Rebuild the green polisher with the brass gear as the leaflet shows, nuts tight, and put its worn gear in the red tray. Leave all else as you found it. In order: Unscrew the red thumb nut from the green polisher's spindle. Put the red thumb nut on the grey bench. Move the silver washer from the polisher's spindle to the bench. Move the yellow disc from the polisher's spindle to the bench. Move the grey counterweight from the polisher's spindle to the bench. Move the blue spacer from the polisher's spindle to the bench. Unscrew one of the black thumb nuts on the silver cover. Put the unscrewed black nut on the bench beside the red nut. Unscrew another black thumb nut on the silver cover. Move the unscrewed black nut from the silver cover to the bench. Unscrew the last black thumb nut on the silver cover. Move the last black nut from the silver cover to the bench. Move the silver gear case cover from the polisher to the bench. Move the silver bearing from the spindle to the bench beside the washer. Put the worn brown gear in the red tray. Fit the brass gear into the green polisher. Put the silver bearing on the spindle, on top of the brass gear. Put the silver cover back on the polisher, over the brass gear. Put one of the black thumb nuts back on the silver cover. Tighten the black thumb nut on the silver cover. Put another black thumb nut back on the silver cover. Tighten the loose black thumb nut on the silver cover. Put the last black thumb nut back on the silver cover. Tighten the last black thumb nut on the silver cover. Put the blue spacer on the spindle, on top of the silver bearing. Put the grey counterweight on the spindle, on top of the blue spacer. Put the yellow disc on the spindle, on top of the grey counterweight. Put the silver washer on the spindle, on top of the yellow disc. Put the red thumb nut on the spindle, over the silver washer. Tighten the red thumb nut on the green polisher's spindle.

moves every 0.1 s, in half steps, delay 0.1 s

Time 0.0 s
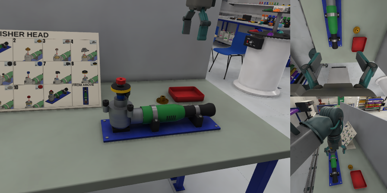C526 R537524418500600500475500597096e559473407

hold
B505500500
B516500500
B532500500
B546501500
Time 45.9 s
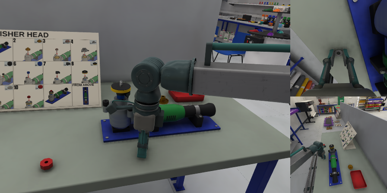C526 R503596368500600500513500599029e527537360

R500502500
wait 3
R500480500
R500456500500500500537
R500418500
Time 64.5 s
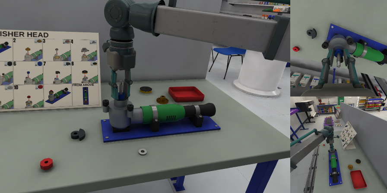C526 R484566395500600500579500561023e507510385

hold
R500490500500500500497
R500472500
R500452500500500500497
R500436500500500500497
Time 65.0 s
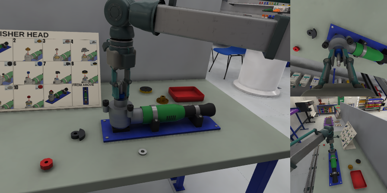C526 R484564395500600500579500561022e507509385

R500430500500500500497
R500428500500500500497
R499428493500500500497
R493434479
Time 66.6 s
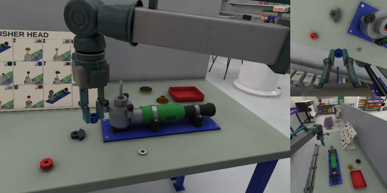C526 R470569363500600500579500561022e494513356

R500614497
R500594500
R500570500
R500548500
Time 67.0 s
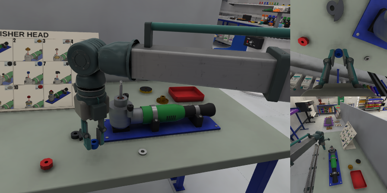C526 R470588362500600500579500561022e494530356

R500532500
R500518500
hold
hold
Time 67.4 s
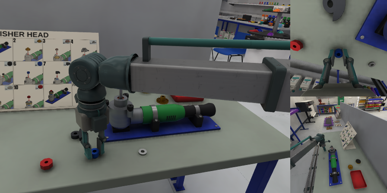C526 R470595362500600500579500561023e494536356

R500502500500500500513
hold
hold
hold
hold
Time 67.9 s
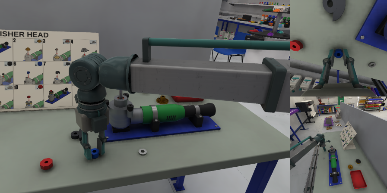C526 R470595362500600500579500561029e494536356

R500500500
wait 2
R500478500
R500452500500500500491
R501414501500504500500
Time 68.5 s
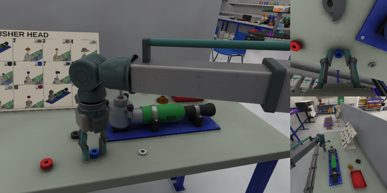C526 R470594362500600500579500561036e494534356

R501386504500510500500
R501370513500528500500
R502366523500552500500
R504382538500584500500
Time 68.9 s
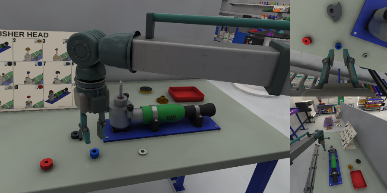C526 R470579362499600500582500557027e494522356

R505404551499614499500
R506434561499632499500
R506460564500642500500
R506482564500644500500
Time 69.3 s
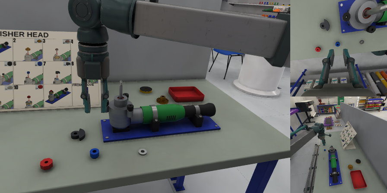C526 R471562370500600500600500507027e495507362

R506494564500646500500
R506498564500646500500
R506500564500646500500
R506500564500644500500
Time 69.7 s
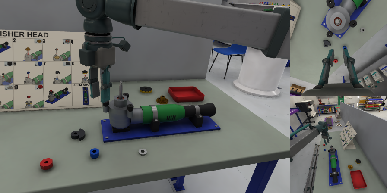C526 R472560381500600500568500426027e495504374

R506504561500638500500
R503520550500614500500
R504538538500584500500
R501548521500550500500
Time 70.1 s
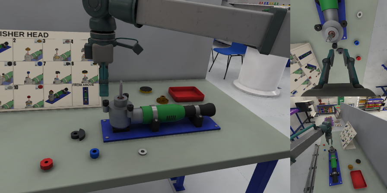C526 R472560389500600500509500400027e496505380

R501548510
R500540503
R500534500
R500524500
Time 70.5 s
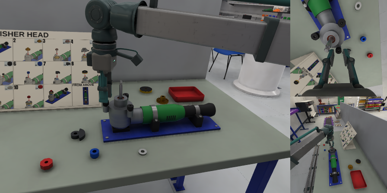C526 R473568392500600500487500401027e496511383

hold
hold
hold
R500500500500500500473
hold
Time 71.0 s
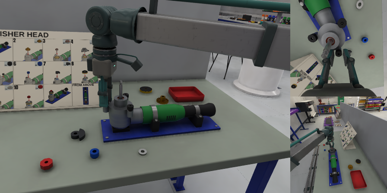C526 R473571392500600500487500401027e496514383

hold
hold
hold
hold
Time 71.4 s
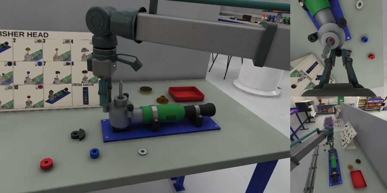C526 R473571392500600500487500401018e496514383

R500500500500494500500
R500500500500454500500
R500498500500408500500
R500498500500372500500
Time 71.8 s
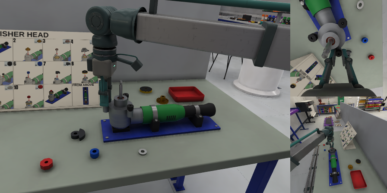C526 R473571392500600500492500400017e496514383

R500498500500356500500
R500498500500352500500
R500498500500348500500
R500498500501348501500
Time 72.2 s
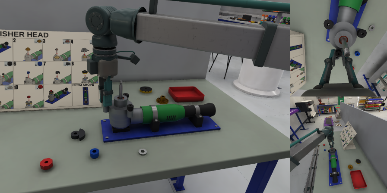C526 R473571392500600500560500420017e496514383

R500498500500348500500
R500498500500348500500
R500498500500348500500
R500498500500348500500
